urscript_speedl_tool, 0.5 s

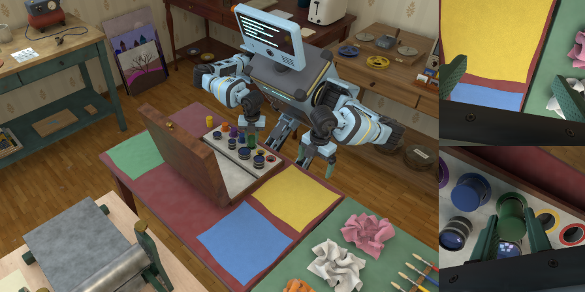R 98 1049 1189, 1 100 -1, 99 -1 -14, 32. L 299 923 898, -1 100 0, 65 0 -76, 110. Base. Camera 1126, -3 67 74, 100 4 0

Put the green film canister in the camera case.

speedl(in_tool([0.000, 0.001, 0.025, 0.00, 0.00, 0.00]), a=5) # right
rq_move(193) # right
speedl(in_tool([0.000, 0.000, 0.000, 0.00, 0.00, 0.00]), a=5) # left
rq_move(0) # left
set_base([0.000, 0.000, 0.000])
